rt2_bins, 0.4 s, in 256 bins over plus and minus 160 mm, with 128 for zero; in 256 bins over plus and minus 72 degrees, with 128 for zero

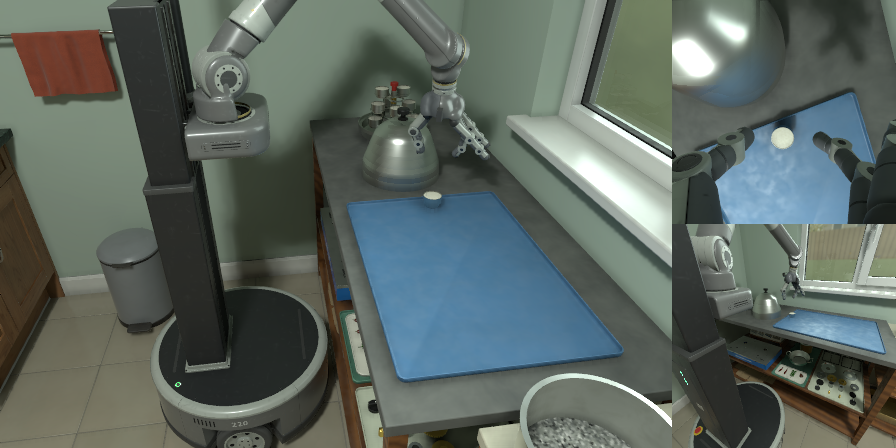R 624 -41 943, 7 16 -99, 91 -42 0, 74, tips 0 -50 176, 30 123 159, 0 47 178, -30 125 157. Base. Camera 178 -1257 1508, 11 84 -54, 99 -14 -2

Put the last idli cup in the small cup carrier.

0 116 101 81 129 128 135 131 128 128 128 128 128 128 128 128 128 128 128 128 128 128 128
